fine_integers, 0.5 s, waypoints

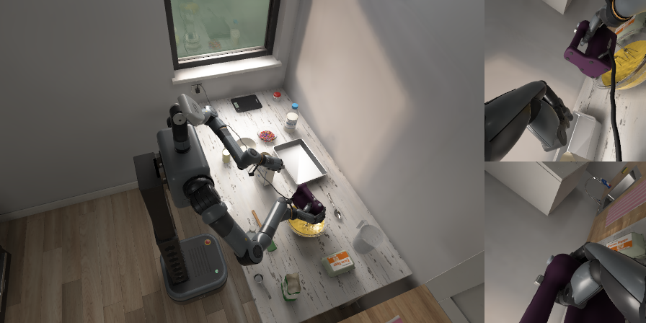R 669 -264 245, 95 30 3, 30 -95 -6, 27, tips 16 18 124, 25 63 123, 6 60 124, -16 81 121. L 564 27 235, 49 14 -86, -76 54 -35, 0, tips 23 -43 81, 23 -47 124, 6 -44 75, -13 -41 67. Base. Camera -47 -807 1552, 26 57 -78, 94 -35 6
66912,-26387,24504,-20112,-2419,-20479,2682,1649,1799,12438,2500,6310,12343,560,5951,12396,-1567,8124,12059,56450,2677,23486,-12878,22780,-1718,0,2320,-4345,8064,2348,-4710,12373,560,-4397,7507,-1314,-4067,6682,0,0,0

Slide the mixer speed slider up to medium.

69234,-24883,24758,-20151,-2275,-20262,1239,2365,5180,11734,2283,4221,11607,560,5566,12264,-1859,7439,12044,56369,2779,23594,-12877,22769,-1734,0,2331,-4430,8016,2354,-4791,12310,560,-4436,7476,-1262,-4048,6735,1,-2,0
